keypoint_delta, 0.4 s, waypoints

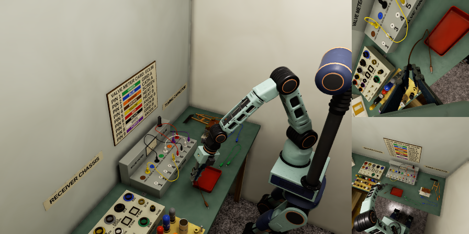R 88 1057 1027, -34 94 -2, 85 32 42, 11. Base. Camera 1226, 0 56 83, 100 0 0

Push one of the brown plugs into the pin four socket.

R464487552476482556451471558 B500500500
